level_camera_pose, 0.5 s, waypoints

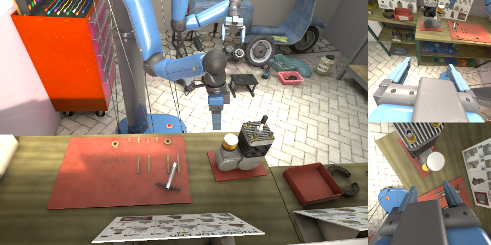R 169 572 562, 20 96 -19, -17 -15 -97, 68. L 300 525 1114, -3 54 -84, -100 0 4, 94. Base. Camera 803, 6 72 69, 100 -8 0
R542643390520596481483485403068 L575631528497554416400500504094 B500500500

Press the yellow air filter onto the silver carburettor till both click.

done
